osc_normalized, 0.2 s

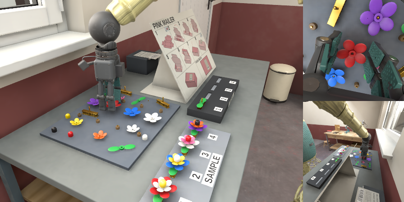R 827 -107 43, 0 0 -100, -1 -100 0, 52. Base. Camera 594 529 404, 13 -87 -48, -99 -16 1

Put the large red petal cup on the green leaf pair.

[-0.008, 0.002, 0.157, 0.000, 0.000, 0.000, 0.09, 0.000, 0.000, 0.000]
